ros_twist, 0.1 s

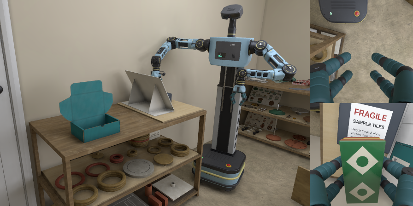R 369 -502 133, 0 0 -100, 100 -7 0, 48, tips 19 -31 130, 19 33 131, -19 33 131, -19 -31 131. L 303 164 90, 1 0 -100, 0 100 0, 34, tips 18 25 131, 19 -25 131, -19 -24 131, -19 24 131. Base. Camera 2036 520 565, -82 -50 -28, -53 85 2

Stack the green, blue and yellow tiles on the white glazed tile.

right_twist: {linear: {x: -0.034, y: -0.196, z: -0.049}, angular: {x: -0.04, y: 0.00, z: -0.70}}
right_gripper: {position: 0.033}
right_thumb: {thumb_x: 0.000, thumb_y: 0.000, thumb_z: 0.000}
right_index: {index_x: 0.000, index_y: 0.000, index_z: 0.000}
right_middle: {middle_x: 0.000, middle_y: 0.000, middle_z: 0.000}
right_ring: {ring_x: 0.000, ring_y: 0.000, ring_z: 0.000}
left_twist: {linear: {x: 0.000, y: 0.000, z: 0.000}, angular: {x: 0.00, y: 0.00, z: 0.00}}
left_gripper: {position: 0.034}
left_thumb: {thumb_x: 0.000, thumb_y: 0.000, thumb_z: 0.000}
left_index: {index_x: 0.000, index_y: 0.000, index_z: 0.000}
left_middle: {middle_x: 0.000, middle_y: 0.000, middle_z: 0.000}
left_ring: {ring_x: 0.000, ring_y: 0.000, ring_z: 0.000}
cmd_vel: {linear: {x: 0.000, y: 0.000}, angular: {z: 0.00}}
